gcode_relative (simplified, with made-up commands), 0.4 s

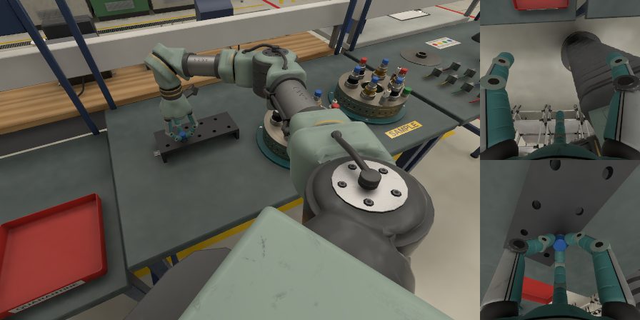R 560 -398 71, 0 0 -100, -91 42 0, 17, tips 0 -17 146, 15 8 146, -14 8 146. L 356 126 364, 0 0 -100, 0 -100 0, 142, tips 0 82 147, 71 -41 147, -71 -41 147. Base. Head -53 49. Camera 74 -64 583, 39 -53 -75, -80 -60 0

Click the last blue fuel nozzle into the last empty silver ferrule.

T1 G91 G1 X-0.7 Y0.3 Z24.6 A0.0 B0.0 C0.0 S1.9
T1 M100 (thumb) 0.0 3.2 -2.5
T1 M100 (index) -3.8 -1.4 -3.9
T1 M100 (middle) 2.5 -1.0 -4.4
T2 G91 G1 X0.3 Y0.0 Z-0.1
